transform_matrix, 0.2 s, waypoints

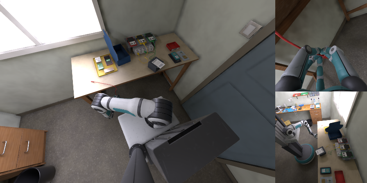R 512 167 610, 75 -62 -24, -9 26 -96, 14, tips 0 -12 145, 9 -3 143, 14 9 146, -13 9 145, -10 -2 145. Base. Camera -1 161 1610, 42 -21 -89, -44 -90 0
matrix: -0.656 -0.091 0.749 0.512 -0.742 0.258 -0.619 0.167 -0.137 -0.962 -0.237 0.610; gripper: 0.014; thumb: 0.000 -0.012 0.145; index: 0.009 -0.003 0.143; middle: 0.014 0.009 0.146; ring: -0.013 0.009 0.145; little: -0.010 -0.002 0.145
base: 0.000 0.000 0.000

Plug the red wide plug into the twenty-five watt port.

matrix: -0.653 -0.083 0.753 0.513 -0.742 0.269 -0.614 0.167 -0.152 -0.959 -0.238 0.611; gripper: 0.000; thumb: 0.000 -0.011 0.144; middle: 0.005 0.006 0.143; ring: -0.006 0.008 0.143; little: -0.007 -0.002 0.143
